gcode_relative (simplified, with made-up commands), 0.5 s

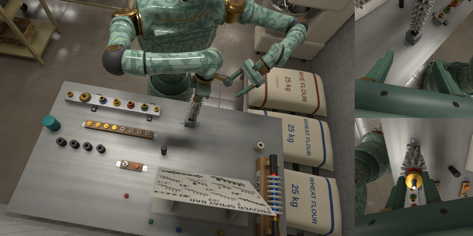R 462 -31 277, 0 -1 -100, 96 -27 1, 29. L 438 147 234, 11 -70 -70, -99 -15 -1, 70. Base. Camera 850 -275 1029, -38 17 -91, 27 96 6

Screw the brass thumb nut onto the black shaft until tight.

T1 G91 G1 X0.0 Y0.4 Z-1.2 A0.4 B-0.5 C-59.4 S1.2
